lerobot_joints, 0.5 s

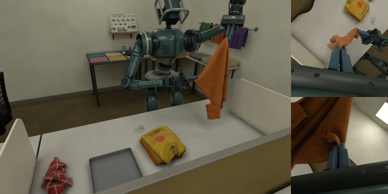R joints 20 32 -46 114 -80 -23 50, 515 -57 328, 80 47 37, -3 -58 81, 3. L joints 120 27 -85 68 -67 90 -10, 544 97 549, 25 -36 -90, -84 -54 -2, 4. Torso joints 429. Base. Camera 1319 -682 706, -83 32 -46, 36 93 0
{"right_j1.pos": 20.0, "right_j2.pos": 31.9, "right_j3.pos": -46.0, "right_j4.pos": 113.6, "right_j5.pos": -79.9, "right_j6.pos": -22.9, "right_j7.pos": 49.9, "right_grip.pos": 3, "left_j1.pos": 119.6, "left_j2.pos": 27.3, "left_j3.pos": -84.8, "left_j4.pos": 68.4, "left_j5.pos": -67.0, "left_j6.pos": 90.3, "left_j7.pos": -10.1, "left_grip.pos": 3, "t1.pos": 429.2, "forward.pos": 0.0, "left.pos": 0.0, "turn_left.pos": 0.0}

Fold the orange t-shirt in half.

{"right_j1.pos": 29.8, "right_j2.pos": 48.9, "right_j3.pos": -51.2, "right_j4.pos": 127.8, "right_j5.pos": -35.3, "right_j6.pos": -27.8, "right_j7.pos": 35.4, "right_grip.pos": 4, "left_j1.pos": 118.6, "left_j2.pos": 31.6, "left_j3.pos": -83.1, "left_j4.pos": 73.9, "left_j5.pos": -64.6, "left_j6.pos": 93.0, "left_j7.pos": -15.0, "left_grip.pos": 0, "t1.pos": 429.2, "forward.pos": 0.1, "left.pos": 0.0, "turn_left.pos": 0.0}
